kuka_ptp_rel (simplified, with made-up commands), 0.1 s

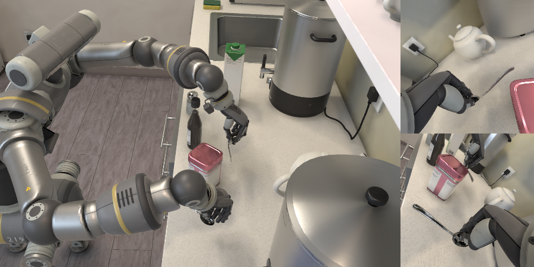R joints 127 68 -68 78 105 -77 -34, 747 -399 65, -1 -1 -100, 72 70 -2, 0, tips 13 31 103, 18 39 105, 5 41 104, -11 38 102, -24 40 92. L joints 143 -8 -87 49 77 -77 55, 818 -155 98, -12 -8 -99, -99 9 11, 0, tips 13 -33 104, 18 -43 105, 4 -43 105, -10 -37 102, -23 -39 92. Torso joints 83. Camera 680 -1001 824, 4 77 -64, 100 -2 4

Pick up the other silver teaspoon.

R: PTP_REL {A1 -0.38, A2 1.64, A3 0.27, A4 3.12, A5 -0.73, A6 2.27, A7 3.33}
L: PTP_REL {A1 -0.04, A2 -0.02, A3 0.00, A4 -0.10, A5 0.01, A6 0.03, A7 -0.08}
